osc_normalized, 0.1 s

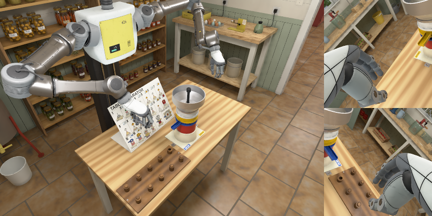R 547 -230 289, 0 0 -100, 91 42 0, 33, tips 15 26 134, 25 75 135, 7 75 135, -11 43 71. L 542 407 283, 0 0 -100, -91 41 0, 32, tips 15 -26 134, 25 -75 135, 6 -75 135, -11 -44 71. Base. Camera 1123 -688 971, -54 56 -63, 72 69 -1

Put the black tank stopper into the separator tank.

[-0.002, -0.002, -0.004, 0.000, 0.000, 0.000, 0.37, 0.000, 0.000, 0.000, 0.000, 0.000, 0.000, 0.000, 0.000, 0.000, 0.000, 0.000, 0.000, 0.000, 0.000, 0.000, 0.000, 0.000, 0.000, 0.37, 0.000, 0.000, 0.000, 0.000, 0.000, 0.000, 0.000, 0.000, 0.000, 0.000, 0.000, 0.000, 0.000, 0.000, 0.000]
